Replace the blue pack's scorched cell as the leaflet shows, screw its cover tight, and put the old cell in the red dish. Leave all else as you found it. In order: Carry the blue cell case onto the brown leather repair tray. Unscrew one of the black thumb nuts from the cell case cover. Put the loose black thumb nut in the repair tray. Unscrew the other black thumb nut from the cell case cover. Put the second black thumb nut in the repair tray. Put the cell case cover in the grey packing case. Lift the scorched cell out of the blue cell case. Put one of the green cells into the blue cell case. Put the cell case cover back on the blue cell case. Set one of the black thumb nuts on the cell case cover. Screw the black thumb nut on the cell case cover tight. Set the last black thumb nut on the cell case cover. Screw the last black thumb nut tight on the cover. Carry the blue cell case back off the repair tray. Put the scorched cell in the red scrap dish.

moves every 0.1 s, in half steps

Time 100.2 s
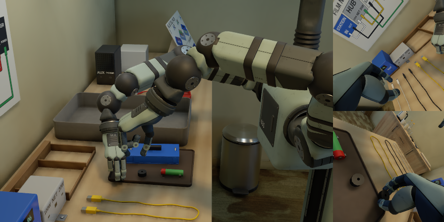C523 R466645482499600500521500402018t513525604i519555605m505555605r491535548e513580549 L482596430500600500600500505011t513477604i513444605m505463562r492466556e569545403

hold
R506498504
Rt500511497i500495499
hold
hold
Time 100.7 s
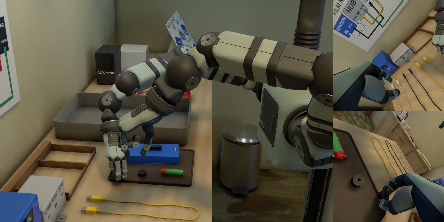C523 R467645483499600500521500402018t513525604i520555605m505555605r491536547e513580550 L482596430500600500600500505011t513477604i513444605m505463562r492466556e569545403

R501500513499500498500t500510497m500495498
R501500525t500509498i499496499
R505502536t500508498
R509502541e499504530
R507508529m500496499
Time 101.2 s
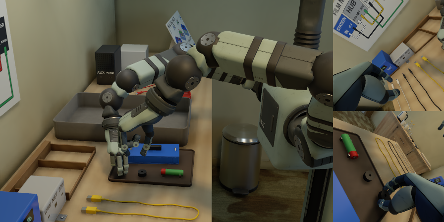C523 R467645490500600500521500402019t513524604i520555605m505555605r491536547e513580556 L482596430500600500600500505011t513477604i513444605m505463562r492466556e569545403

R503516514t500506498i500497499m500497499
Rt500502500i500499500m500499500
R503502501t500499500i500501500m500500499
Rm500501500
Ri500501500m500501500
